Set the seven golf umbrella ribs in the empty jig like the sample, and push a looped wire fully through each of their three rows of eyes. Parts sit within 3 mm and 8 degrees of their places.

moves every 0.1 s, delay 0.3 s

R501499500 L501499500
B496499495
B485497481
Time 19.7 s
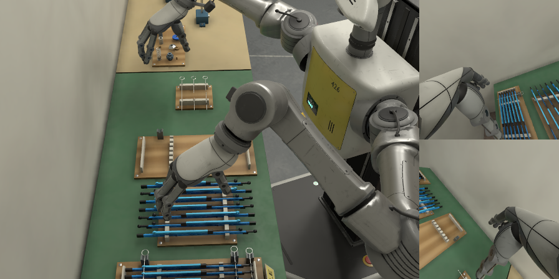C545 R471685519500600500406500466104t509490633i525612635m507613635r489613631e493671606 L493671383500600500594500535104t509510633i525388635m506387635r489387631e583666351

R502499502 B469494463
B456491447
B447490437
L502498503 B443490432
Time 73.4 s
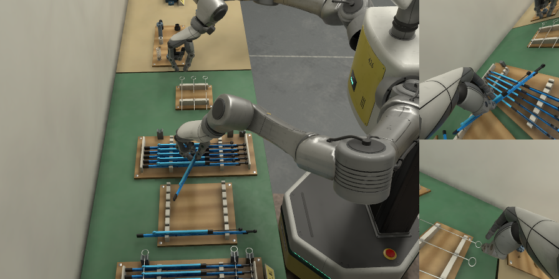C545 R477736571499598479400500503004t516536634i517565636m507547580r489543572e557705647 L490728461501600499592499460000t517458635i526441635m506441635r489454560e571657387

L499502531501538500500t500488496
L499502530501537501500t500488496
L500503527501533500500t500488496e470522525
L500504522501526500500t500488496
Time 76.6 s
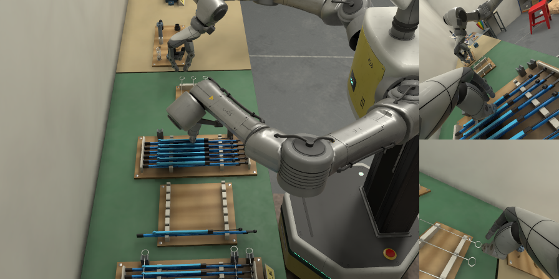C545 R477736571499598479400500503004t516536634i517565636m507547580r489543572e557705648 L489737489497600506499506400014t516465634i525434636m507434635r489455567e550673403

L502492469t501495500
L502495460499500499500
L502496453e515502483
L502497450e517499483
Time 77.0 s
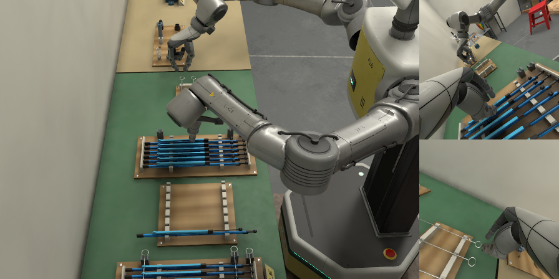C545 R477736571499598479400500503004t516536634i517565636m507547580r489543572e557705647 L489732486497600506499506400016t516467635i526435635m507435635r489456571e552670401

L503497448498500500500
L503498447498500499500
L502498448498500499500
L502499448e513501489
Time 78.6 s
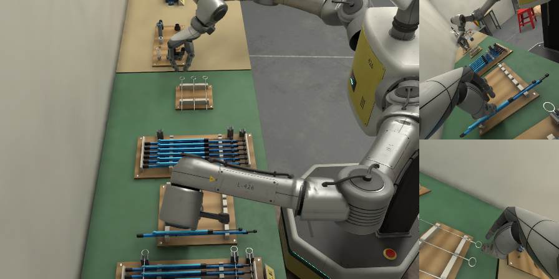C545 R477736571499598479400500503004t516536634i517565636m507547580r489543572e557705648 L491733410500600501499501400013t516464634i526435635m507435635r489456571e573673381

hold
hold
L501499501
hold
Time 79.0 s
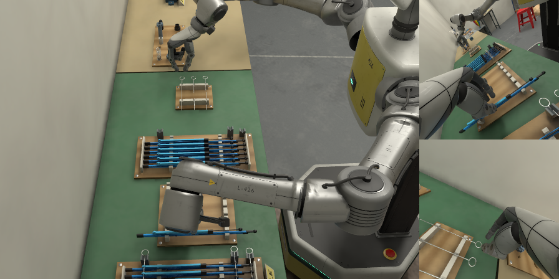C545 R477736571499598479400500503004t516536634i517565636m507547580r489543572e557705647 L491733408500600500499500400013t516464634i526435635m507435635r489456571e573673381

hold
L501499501
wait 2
L501506502
L502513502
L502515502
L501511501
L501506501
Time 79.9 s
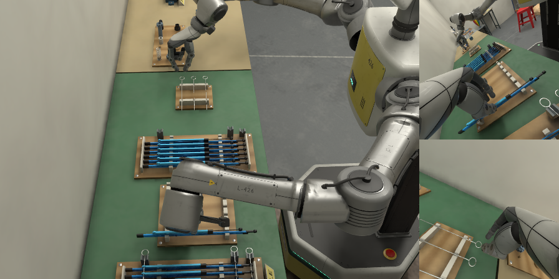C545 R477736571499598479400500503004t516536634i517565636m507547580r489543572e557705647 L491735409500600500499500400013t516464634i526435635m507435635r489456571e573673381

L501503500t500498500i500502500m500502500
L501501501t501495500i500505500m500505500
Lt501495500
Lt501495500i500505500m500505500
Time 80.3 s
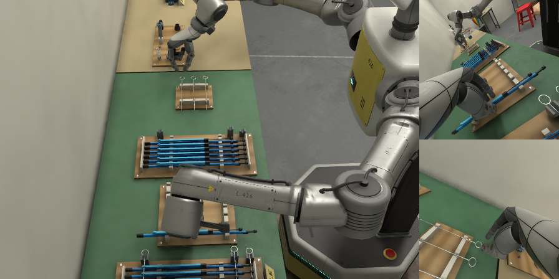C545 R477736571499598479400500503004t516536634i517565636m507547580r489543572e557705647 L491739409500600500499500400012t516464634i526435635m507435635r489456571e572676381

Lt501495500i500505500m500505500
Lt500500499i499501500m500505500
L501498500t500496498i499502499m500501499
L501495500t501491497i499504498m500502498r500500498
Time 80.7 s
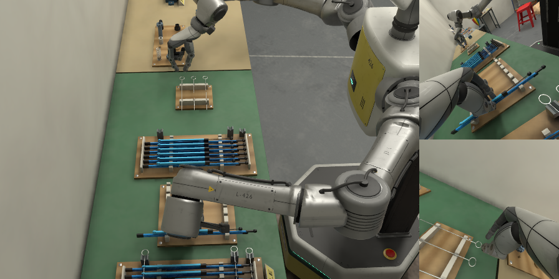C545 R477736571499598479400500503004t516536634i517565636m507547580r489543572e557705647 L491740409500600500499500400003t517459635i526440636m507440636r489456571e572676381

R501500499 L501491500t502486496i499505498m500503497r500500497
R501504495 L501485501t501487496m500504498r500500497
R500509491500501500500 L501481501t501488496i498506498m499505498r500500497
R500511492 L501479500t501489497r500500497
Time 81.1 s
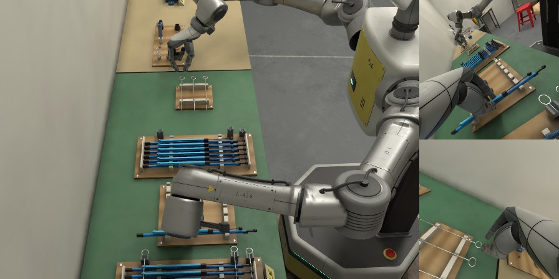C545 R477736571499598479400500504004t516536634i517565636m507547580r489543572e557705647 L491739409500600500499500400001t517459634i526441636m507441635r489456570e573676381

R501511495 L501480501t501489496r500500497e498489504
R501509498 L501484509t501489496r500499497e496491504
R502506500t500502500i500498500 L500489520t501489496r500499497
R502503501t501505500i501495500 L500494533t501489496r500499497
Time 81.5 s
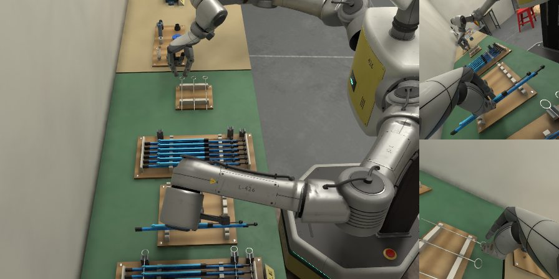C545 R477740568499598479400500504004t516536634i517565636m507547580r489543572e556707646 L491732409500600500499500400000t517458634i525441636m506441635r489456566e573674381

R503501501 L499496542t500489496r500499497
R503500501t501504500i501494500 L499497549t500489496
R503499500t501504500i500495500 L499497553t500489496r500499498e488496510
R502499500t501504500i500495499 L500498555t500489497e485496512
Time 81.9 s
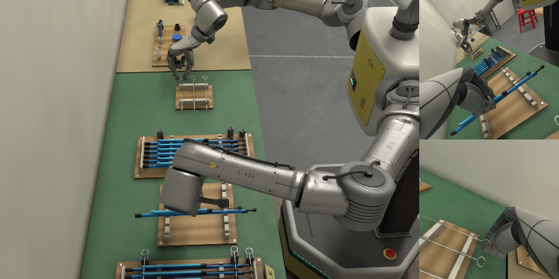C545 R477742567499598479400500504001t516538634i517563636m507547580r489543572e556708646 L491728416500600500499500400000t517458634i525441636m506441635r489455563e572671382

Rt501504500i500497499 L500499555t500489497e483496514
Rt500503499i501495499r500500499 L499500555t500489497
Rt500504498i501494498m500500497r500500497 L499500555t500489496i499506498
Rt500503499r500500497 L499501555t500489496
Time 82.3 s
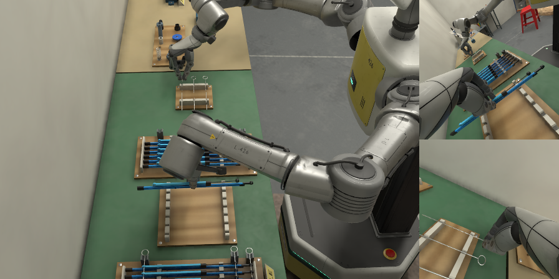C545 R478743567499598479400500504000t517543634i518556635m507547580r489543572e556708646 L490727440500600500499500400000t517458634i525441636m506442635r489454560e568669385

Rt500503499i500497499m500500496r500500497 L499502555t500489496e478500521
Rm500500497r500500497 L499502555t499489496e477498524
Rm500500497r500501497 L499502554t499489496e477497526
R501498500t500503499 L500503551t499489496e478501525
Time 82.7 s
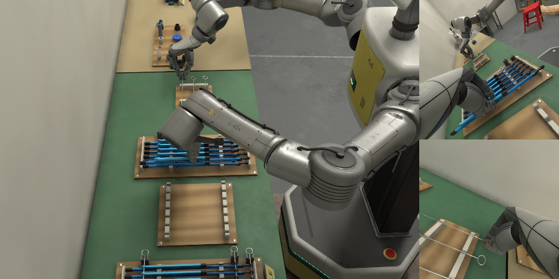C545 R478743568499598479400500504000t517544634i518553635m507547577r489543569e556708646 L489728463500600500499500400000t517458634i525441636m506442635r489454560e561669392

L500504545t499489496e480502524
L500505536t499489496
L500505526t499489496
Rm500500499 L500503514t499489496
